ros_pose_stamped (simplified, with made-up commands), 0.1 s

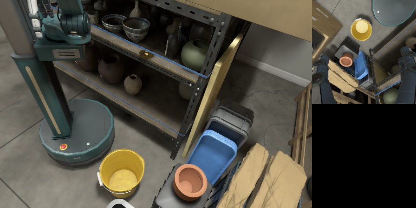R 109 -367 1171, 0 0 -100, 0 100 0, 106, tips 0 -63 122, 10 62 123, -10 62 123. Camera 276 -914 1424, 22 65 -73, 97 -21 11
pose: {position: {x: 0.1090, y: -0.3667, z: 1.1712}, orientation: {x: 0.000, y: -1.000, z: -0.001, w: 0.000}}
gripper: {position: 0.1059}
thumb: {thumb_x: 0.0000, thumb_y: -0.0634, thumb_z: 0.1223}
index: {index_x: 0.0097, index_y: 0.0623, index_z: 0.1233}
middle: {middle_x: -0.0097, middle_y: 0.0623, middle_z: 0.1233}

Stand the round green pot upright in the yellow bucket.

pose: {position: {x: 0.1089, y: -0.3663, z: 1.1708}, orientation: {x: 0.000, y: -1.000, z: -0.001, w: 0.000}}
